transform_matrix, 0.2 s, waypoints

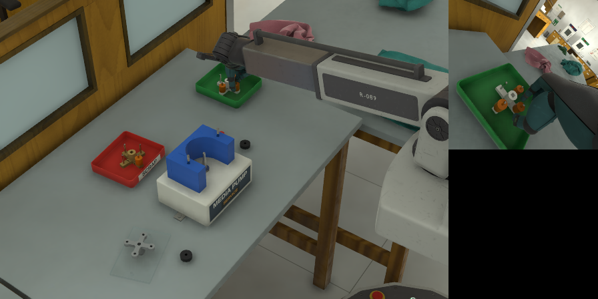R 764 -232 38, 0 0 -100, 27 -96 0, 14, tips 15 24 122, 15 71 123, 7 35 85, -8 31 77, -18 31 68. Base. Camera -203 1195 1337, 43 -60 -67, -82 -57 -2
matrix: 0.964 0.267 -0.005 0.764 0.267 -0.964 0.003 -0.232 -0.004 -0.004 -1.000 0.038; gripper: 0.014; thumb: 0.015 0.024 0.122; index: 0.015 0.071 0.123; middle: 0.007 0.035 0.085; ring: -0.008 0.031 0.077; little: -0.018 0.031 0.068
base: 0.000 0.000 0.000

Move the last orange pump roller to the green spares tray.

matrix: 0.964 0.267 -0.005 0.764 0.267 -0.964 0.003 -0.231 -0.004 -0.004 -1.000 0.056; middle: 0.006 0.036 0.087; ring: -0.008 0.031 0.078; little: -0.018 0.032 0.070
